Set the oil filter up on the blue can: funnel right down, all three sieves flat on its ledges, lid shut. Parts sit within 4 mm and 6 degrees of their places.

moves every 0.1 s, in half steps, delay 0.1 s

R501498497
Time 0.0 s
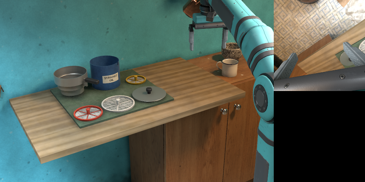C526 R561622581500600500400500491110

B505502501
B517508503
B531515505
B540519506
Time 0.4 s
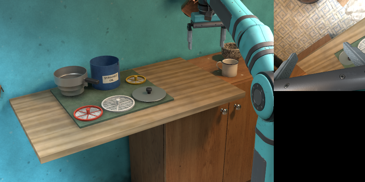C526 R559622585500600500400500490110

B540519506
B532515505
B518508503
R503494492
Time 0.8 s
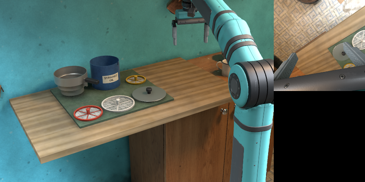C526 R547622600500600500401500489110

hold
B500500500
B503501500
B504502500
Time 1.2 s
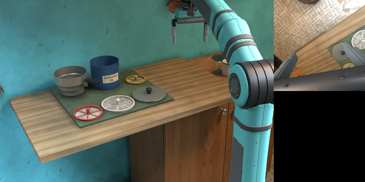C526 R547622599500600500401500489110

B505502501
B505502501
B506503501
B506503501
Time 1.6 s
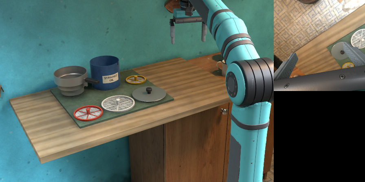C526 R545622602500600500401500489110

B507504501
B508504501
B509504501
B509504502
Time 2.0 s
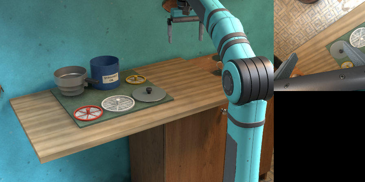C526 R543622604500600500401500488110

B509504502
B509504501
B510504501
B510505502
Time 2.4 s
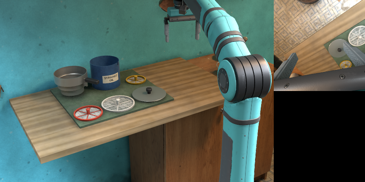C526 R540622608500600500401500488110

B510505502
B510505501
B510504501
B510504502
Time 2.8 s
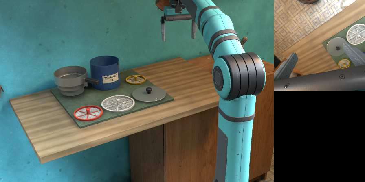C526 R537622612500600500401500487110

B510504502
B509505501
B509504501
B508504502
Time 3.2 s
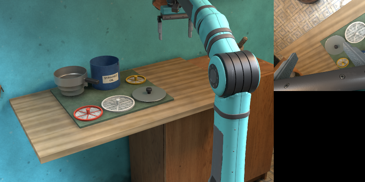C526 R534622616500600500401500487110

B508504502
B507504501
B507503501
B506502501
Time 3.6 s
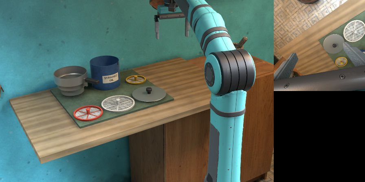C526 R531622618500600500401500486110

B506502501
B505502500
B504502500
B503502501
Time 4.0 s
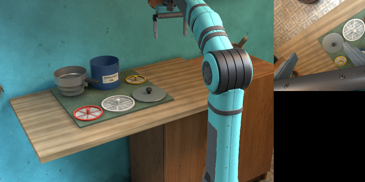C526 R530622621500600500401500486110

hold
B501501500
hold
hold
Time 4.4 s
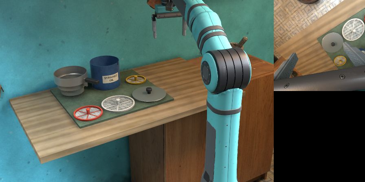C526 R529622621500600500401500486110

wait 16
R497500499
R480512504504496500500
R457526511509492501500
R428544518514484503500
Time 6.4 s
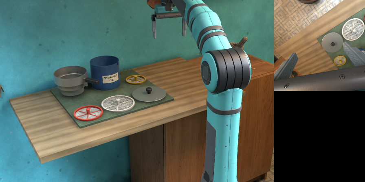C526 R528623621500600500401500486110

R408554524519478505496
R394560525524472507500
R390558522529470508483
R392554519530468512500
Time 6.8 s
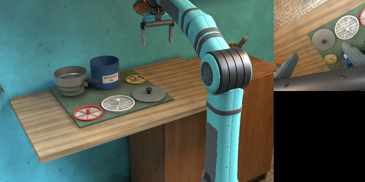C526 R511633626497599512404500472096

R393550519531468513484
R397548517529466514500
R399544516530466516484
R400542514528466517500
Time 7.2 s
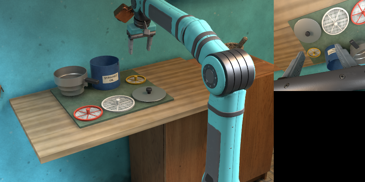C526 R495641629488596526410500456073

R403542515527466519500
R403546517525466520500
R405550521526466522500
R406554524524468523500
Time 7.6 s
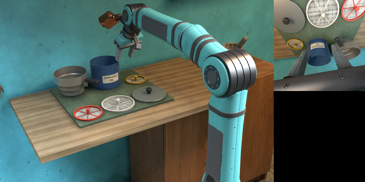C526 R478649632472589537421500439057

R406558529524468523500
R404564534522468523500
R406570540520468524500
R414568538515472522500
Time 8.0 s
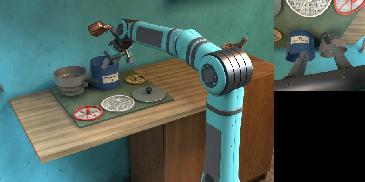C526 R461659636454579541434501425057

R427562538512478519500
R443552529510484515500
R458540523506488510500
R475522512505494507500
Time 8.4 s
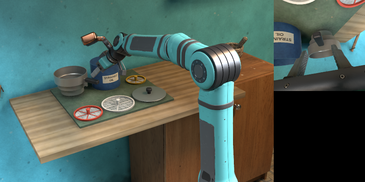C526 R447671643439569539446500416057

R490508506
hold
hold
hold
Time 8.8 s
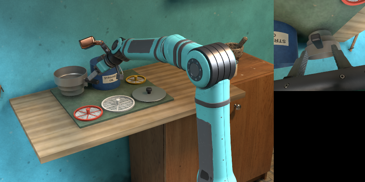C526 R444674645436567539448500415057

hold
hold
R503494497
hold
R503494497
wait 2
R493508505
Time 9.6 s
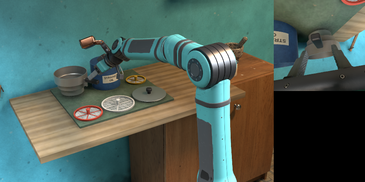C526 R444673645436567539448500415057

R481520512
R469534519
R463538521
R467536520
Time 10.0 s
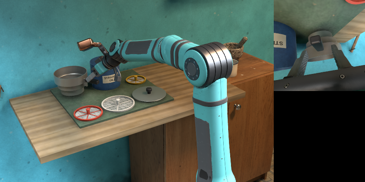C526 R440678647437567539448500415057

R472530517500500500500
R480522514
R484516509
R491508504
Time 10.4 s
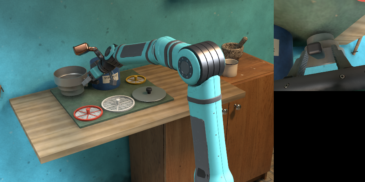C526 R435683650437567539448500415057

hold
hold
R502496499500500500475
hold
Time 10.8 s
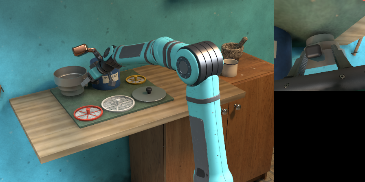C526 R434684651437567539448500415057

hold
hold
R501496497500500500468
hold
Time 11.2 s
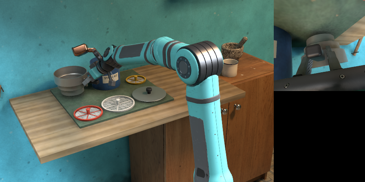C526 R434684651437567539448500415023

hold
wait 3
R504472499
R504444499
R504404499
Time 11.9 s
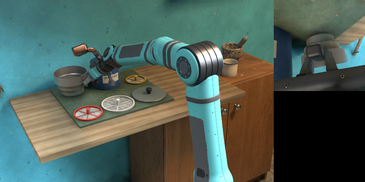C526 R434684651437568538448500415022

R507378502502498506500
R519368510502496506500
R536370520504492505500
R559384535503490503500
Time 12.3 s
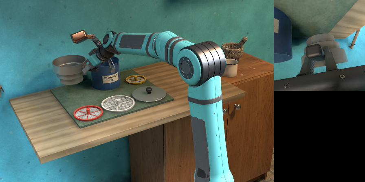C526 R435666651437568537449500414022

R579400546503490503500
R596424557501490502500
R604444562501490502500
R610466566501490502500
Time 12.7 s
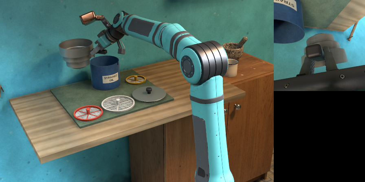C526 R449648660434567533456500410022

R612484565503490501500
R605502559503492501500
R591512550503492501500
R569522537
